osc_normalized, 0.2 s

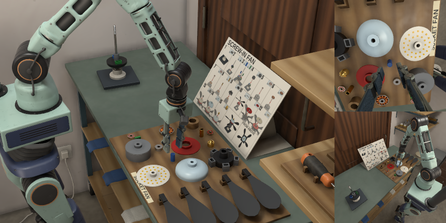R 402 -221 82, -1 11 -99, -100 -6 0, 38. Base. Camera -299 -1432 1122, 41 73 -54, 87 -49 -1

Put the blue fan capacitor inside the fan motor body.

[0.004, -0.004, -0.080, 0.000, 0.000, 0.000, 0.45, 0.000, 0.000, 0.000]
